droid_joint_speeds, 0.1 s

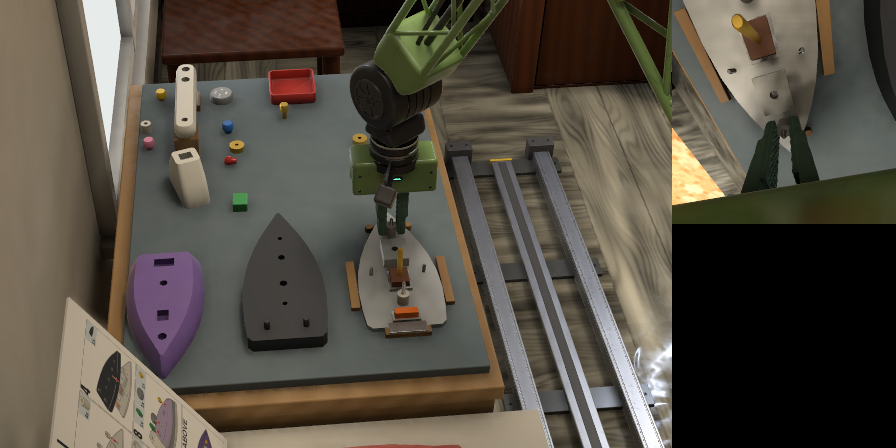R joints 5 39 111 0 30 -144, 795 -68 34, 0 0 -100, 67 74 0, 14. Torso joints 586. Base. Camera 49 839 1054, 52 -55 -65, -73 -68 0

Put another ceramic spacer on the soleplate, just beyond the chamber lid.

[0.00, 0.03, 0.01, 0.00, -0.04, 0.00, 0.93, 0.000, 0.000, 0.000, 0.00]
